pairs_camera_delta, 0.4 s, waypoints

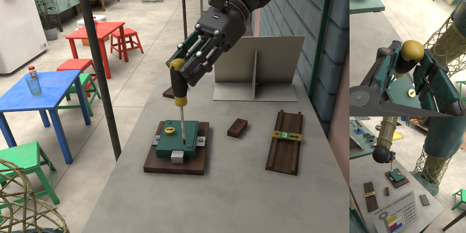R 21 -97 621, -64 76 -10, -60 -42 68, 32. Camera 1276, -8 -85 -52

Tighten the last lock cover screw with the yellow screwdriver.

position x=+3 y=-2 z=+4 rotation rx=-2.0 ry=-23.0 rz=-14.0 grip=-12
